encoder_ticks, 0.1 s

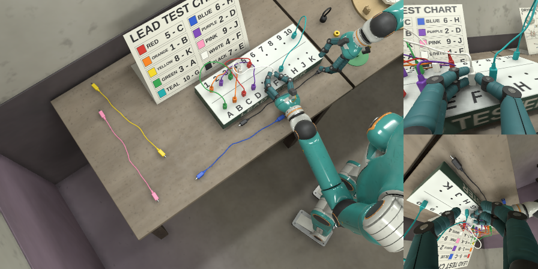R joints 78 83 -69 135 69 -54 -56, 427 -172 140, 37 34 -87, -68 73 0, 36, tips 0 -27 145, 12 26 146, -12 26 147. L joints 18 -7 -21 98 -2 -18 79, 541 -50 70, 89 -45 -9, -46 -88 -12, 7, tips 0 15 143, 12 -10 146, -12 -9 147. Torso joints 456. Base. Camera 320 608 1351, 21 -24 -95, -77 -64 0
2930,2997,1268,3580,2836,1439,1412,36,0,-27,145,12,26,146,-12,26,147,2250,1966,1806,3166,2025,1843,2943,7,0,15,143,12,-10,146,-12,-9,147,456,0,0,2048

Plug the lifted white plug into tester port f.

2932,2997,1269,3579,2838,1439,1410,36,0,-27,145,12,26,146,-12,26,147,2251,1967,1807,3157,2025,1841,2944,0,0,3,138,12,1,141,-12,3,142,455,0,0,2048
